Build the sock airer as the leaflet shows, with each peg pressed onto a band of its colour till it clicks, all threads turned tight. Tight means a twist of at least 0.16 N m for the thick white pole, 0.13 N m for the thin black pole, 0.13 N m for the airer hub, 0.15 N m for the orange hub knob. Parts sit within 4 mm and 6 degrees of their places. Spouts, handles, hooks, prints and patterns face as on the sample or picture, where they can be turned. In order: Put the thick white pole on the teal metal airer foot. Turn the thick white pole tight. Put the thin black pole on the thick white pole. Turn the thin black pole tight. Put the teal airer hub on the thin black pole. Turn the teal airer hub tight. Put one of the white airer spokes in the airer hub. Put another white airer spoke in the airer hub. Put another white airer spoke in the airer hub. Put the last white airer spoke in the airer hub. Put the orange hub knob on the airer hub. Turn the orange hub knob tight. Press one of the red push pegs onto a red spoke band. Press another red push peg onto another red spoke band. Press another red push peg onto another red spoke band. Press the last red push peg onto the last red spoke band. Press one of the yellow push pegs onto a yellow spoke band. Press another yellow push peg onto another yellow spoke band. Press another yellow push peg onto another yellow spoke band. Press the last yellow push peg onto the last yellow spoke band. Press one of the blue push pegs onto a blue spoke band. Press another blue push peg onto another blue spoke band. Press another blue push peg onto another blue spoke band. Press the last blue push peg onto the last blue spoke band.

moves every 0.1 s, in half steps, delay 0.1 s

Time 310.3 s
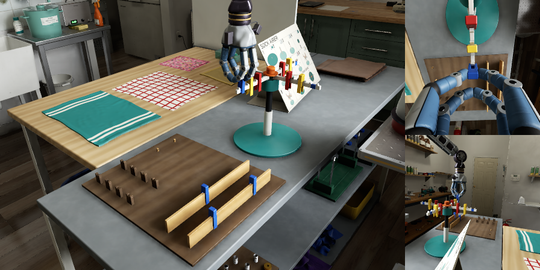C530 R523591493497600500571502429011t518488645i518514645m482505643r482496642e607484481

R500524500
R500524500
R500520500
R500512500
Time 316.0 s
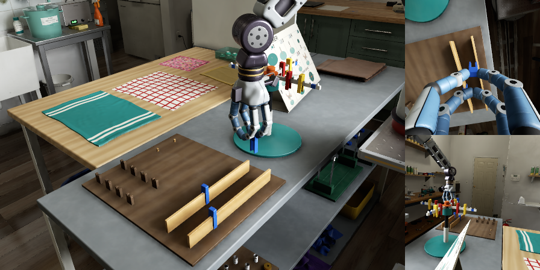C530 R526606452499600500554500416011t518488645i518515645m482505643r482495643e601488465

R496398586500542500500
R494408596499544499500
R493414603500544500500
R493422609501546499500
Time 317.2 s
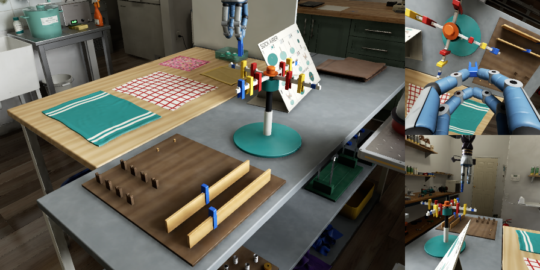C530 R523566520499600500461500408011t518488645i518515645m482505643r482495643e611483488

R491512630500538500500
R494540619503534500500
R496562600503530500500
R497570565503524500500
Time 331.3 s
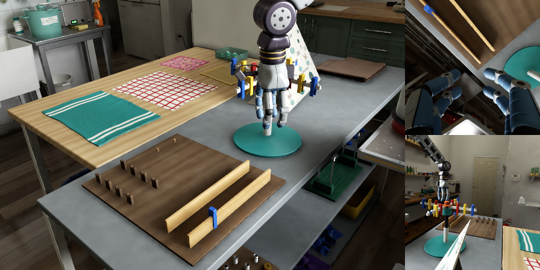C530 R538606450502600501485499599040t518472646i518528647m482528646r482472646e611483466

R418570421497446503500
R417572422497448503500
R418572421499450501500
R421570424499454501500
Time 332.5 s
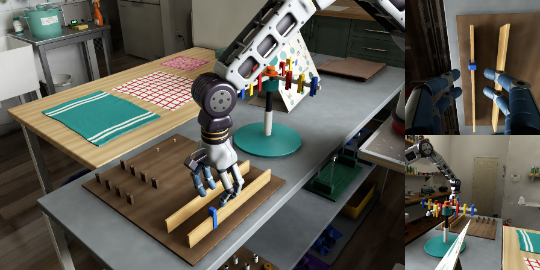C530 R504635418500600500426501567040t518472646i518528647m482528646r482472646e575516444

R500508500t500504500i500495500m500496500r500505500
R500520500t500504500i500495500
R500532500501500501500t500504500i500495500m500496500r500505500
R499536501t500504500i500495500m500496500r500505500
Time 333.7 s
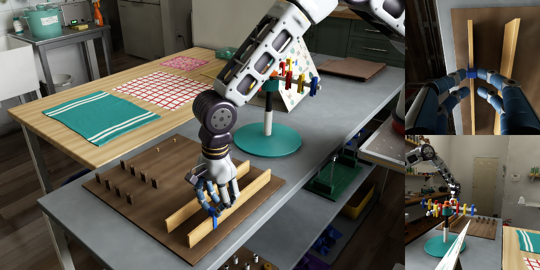C530 R504644418499600500426500568015t518484647i518515648m482516646r482488647e572521443

R500506500m500496500
R500502500t500502500i500498500m500499500
R500482500t500515495i500479491m500483492r500519491
R500460500t500527486i500463478m500467479r500535477
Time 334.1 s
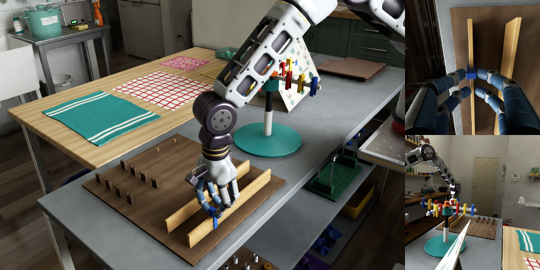C530 R504645418500600500426500568016t518483647i518514647m482512646r482490646e571521443

R501436501t500534479i500455466m500460469r500540467
R504418507t500532480m500463472r500536470
R514402525t501532480i500455466m500463472r500537471
R525396545t501532481
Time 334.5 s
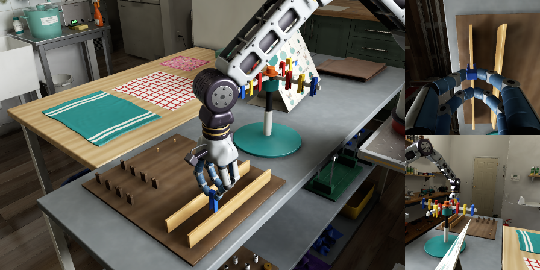C530 R504630419499600500426499567011t518486645i518513646m482506643r482497643e576514445

R537400565
R544412578501502499500
R548422588
R552428592
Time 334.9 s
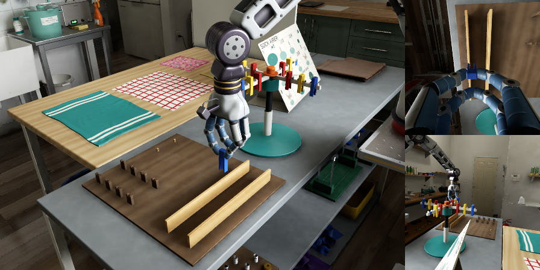C530 R513610433499600500427499568011t519486645i518513646m482506643r482497643e588499454

R555436595
R556442596
R556446602
R558448603
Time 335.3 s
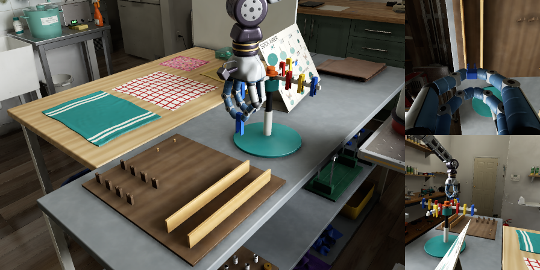C530 R524597453499600500427499568011t519486645i518513646m482506643r482497643e603487465

R558454603
R561458603501502499500
R559460605
R561462606
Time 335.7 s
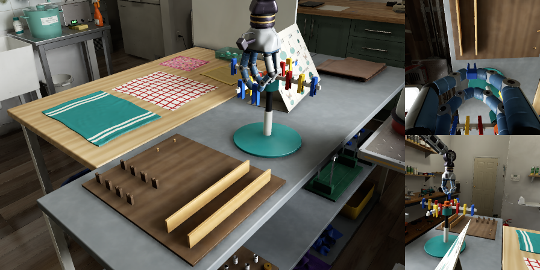C530 R537588475499600500427499569011t519486645i518513646m482506643r482497643e618479474

R559466608
R561466606
R559470608500502500500
R561472609
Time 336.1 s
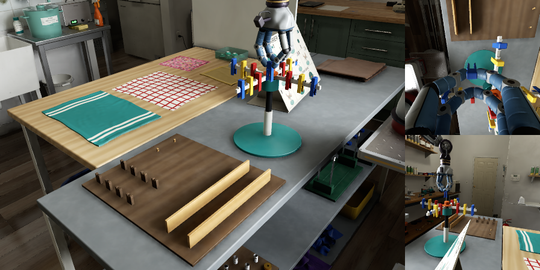C530 R550580498499600500428499569011t519486645i518513646m482506643r482497643e631475479

R562476610
R562480610501500499500
R562484610
R562488610t499531481i501454466
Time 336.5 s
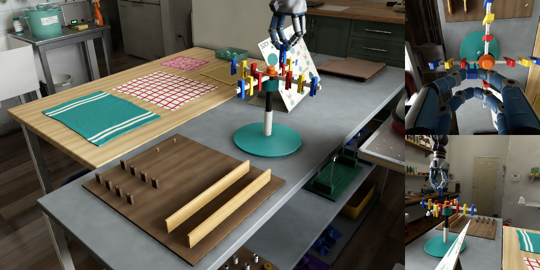C530 R564576521499600500428500570011t519486645i518513646m482506643r482497643e640474481

R562494613
R561504612i501454466
R556518602i501454466
R548530588501502499500i501454466
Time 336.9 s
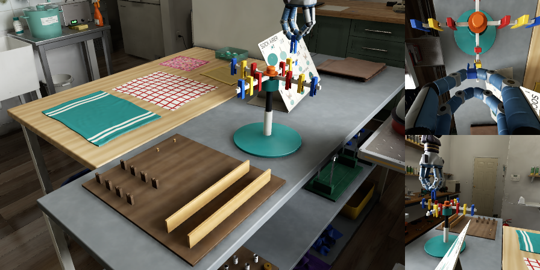C530 R577575543500600500428500570011t518486645i518513646m482506643r482497643e642474485

R530536558i501454466
R514532528i501454466
R504520507i501454466
R500508503i501454466
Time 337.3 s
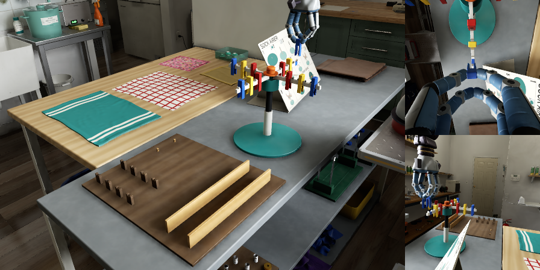C530 R583582554500600500429500570011t518486645i518513646m482506643r482497643e639475491

Ri501454466
Ri501454466
Ri501454466
R494512497499500504500i501454465
R492526494496502507500
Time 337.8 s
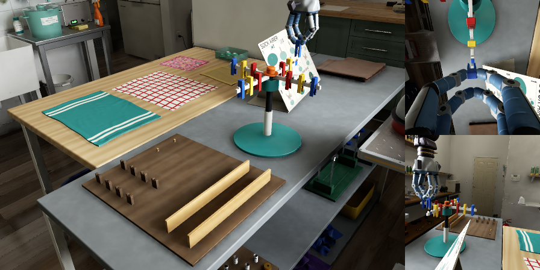C530 R583582554500600500429500570011t518486645i518513646m482506643r482497643e639475492

R494536497496502507500
R497540497
R499538499
R499534499
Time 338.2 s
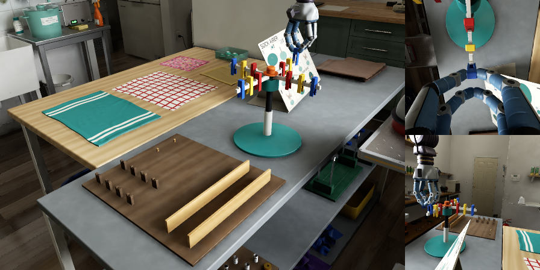C530 R582590553496600498429499571011t518486645i518513646m482506643r482497643e637476494

R500528500
R500522500
R500518500
R500518500
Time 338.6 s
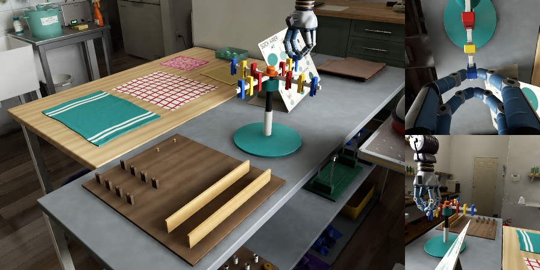C530 R582595553496600498429499571011t518486645i518513646m482506643r482497643e635477497

R500518500
R500520500t501531482i501455466
hold
Rt501532481i500455468
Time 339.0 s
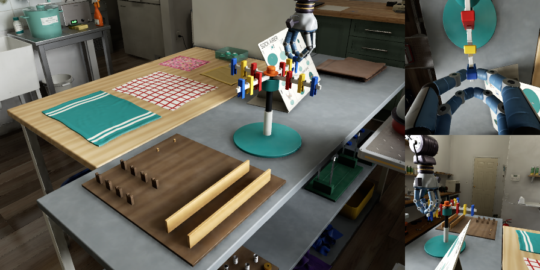C530 R582597553495600498429498571011t518486645i518512645m482506643r482497643e634477498

R500516497
hold
Rt500525487i500464478m500470481r500529480
R501512499t500509497i500486495m500489495r500511495
R501508499t500499500i500499500m500500501r500501500
R499504499i500499500m500500499r500500499
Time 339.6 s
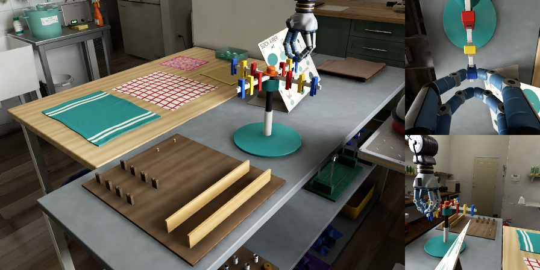C530 R582597553495600498429498571012t518486645i518513646m482507644r482497644e634477498

R499500499i500500499m500500499r500500499
R501496499t500500499i500500499m500500499r500500499
R503488500t500498500i500502500m500502500r500498500
R501470501t500493500i500507500m500509501r500491501
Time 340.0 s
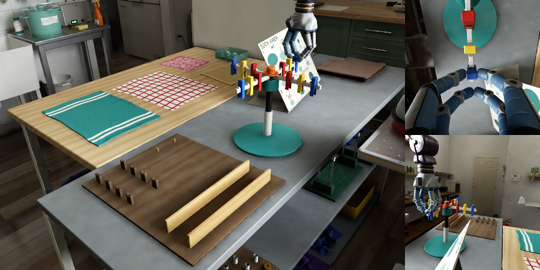C530 R582596553496600498429499571016t518483645i518515646m482509644r482495644e634477497

R501450501t500487501i500512501m500514502r500482502
R500426500t500487501i500513501m500517502r500479502
R500412500t500488501i500512501m500516502r500480502
R500418500t500489500i500512500m500515501r500484501
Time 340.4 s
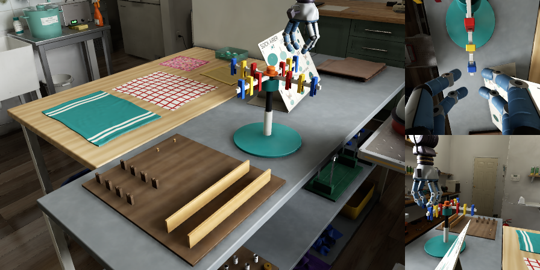C530 R582586553496600498429499571038t518471646i518525646m482521646r482480646e638476493

R500438500t500492500i500509500m500511500r500488500
R500466500t500496500m500507500r500493500
hold
Rt500501500
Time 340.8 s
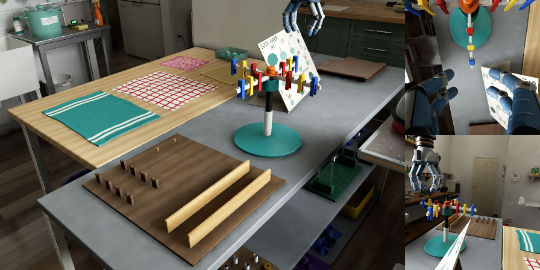C530 R582573553496600498429498571060t518461646i518537647m482536646r482463646e642474489

Ri500501500m500501500
hold
hold
hold
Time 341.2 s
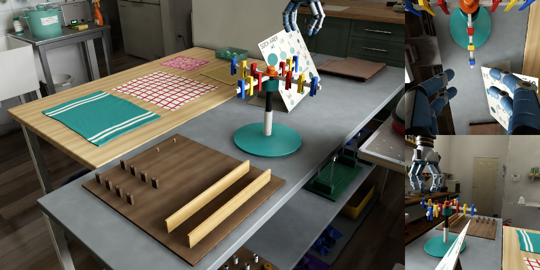C530 R582573553496600498429499571060t518462646i518538647m482538647r482463646e642474489

hold
hold
hold
hold
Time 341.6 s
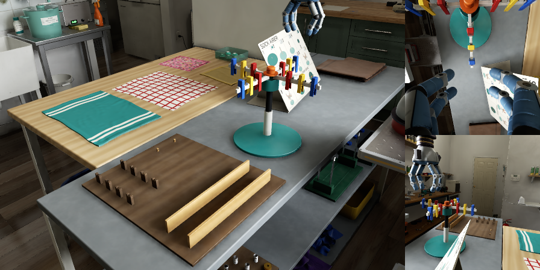C530 R582573553496600498429499571060t518462646i518538647m482538647r482463646e642474489

done
